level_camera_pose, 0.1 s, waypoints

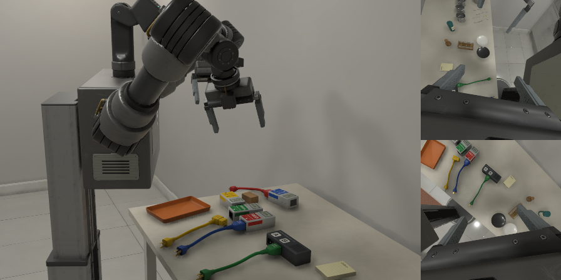R 73 311 1290, 26 91 33, 96 -19 -22, 110. L 23 283 1493, 11 73 -67, -99 0 -17, 110. Base. Camera 809, 0 26 96, 100 0 0
R518578572526591533596481478110 L506571623511573433401500483110 B500500500

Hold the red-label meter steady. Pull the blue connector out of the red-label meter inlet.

R518578573526591533596481478110 L506571624 B500500608
